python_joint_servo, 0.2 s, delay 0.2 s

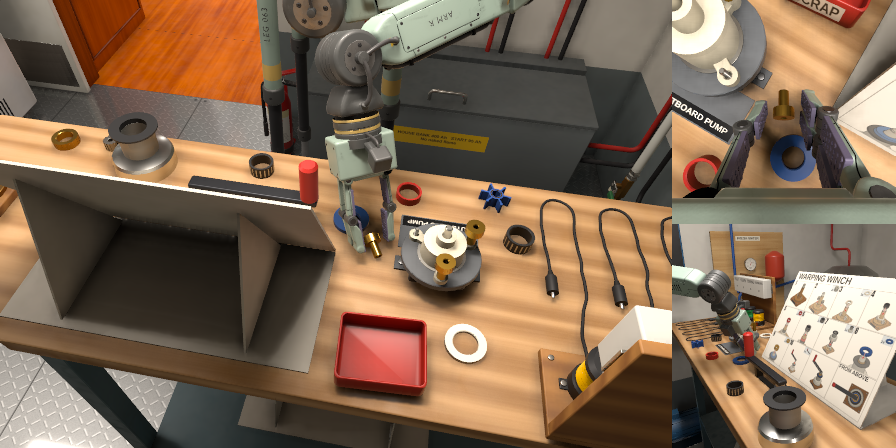R joints -91 106 83 139 104 77 -83, 626 164 29, 43 25 -87, 50 -87 0, 38. Torso joints 618. Base. Camera 1083 185 587, -63 -10 -77, -18 98 2
arm.servo_j([-1.585, 1.857, 1.451, 2.422, 1.813, 1.351, -1.453])
arm.gripper.move(0.038)
torso.move(0.618)
base.move(0.000, 0.000, 0.000)

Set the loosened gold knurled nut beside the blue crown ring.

arm.gripper.move(0.000)
